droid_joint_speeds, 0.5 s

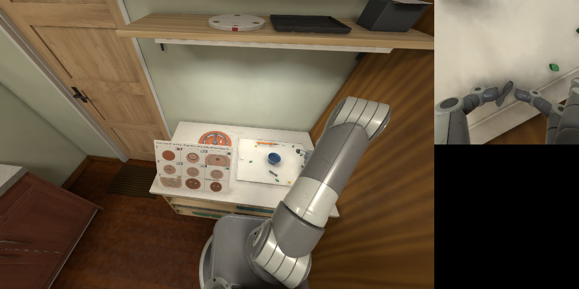R joints 29 48 -9 99 10 29 -25, 548 -355 875, 13 -8 -99, 83 -53 15, 28, tips 0 -27 158, 30 124 157, 0 24 160, -30 124 157. Torso joints 838. Base. Camera 16 164 1702, 63 6 -77, 10 -100 0

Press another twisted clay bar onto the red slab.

[0.00, 0.00, 0.00, 0.00, 0.00, 0.00, 0.00, 0.91, 0.000, 0.011, 0.000, 0.000, 0.000, 0.000, 0.000, -0.017, 0.000, 0.000, 0.000, 0.000, 0.000, 0.000, 0.000, 0.000]
